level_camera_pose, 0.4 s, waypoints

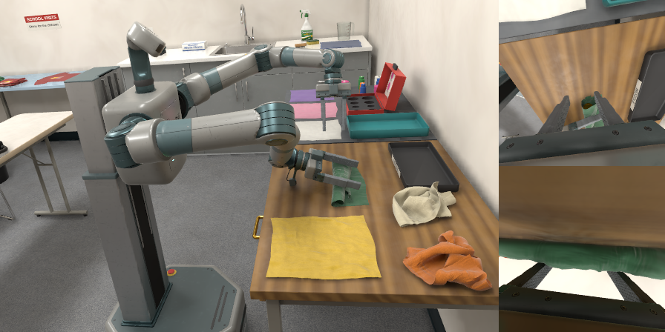R 299 634 1237, 95 28 -15, 18 -8 98, 128. L 274 558 1490, -5 93 -37, 99 0 -14, 60. Base. Camera 1497, -4 42 91, 100 9 0
R575658559595528485518492598128 L569640622495593463599500486060 B500500500

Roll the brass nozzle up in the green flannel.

R572655563595528485518491598128 L568639622
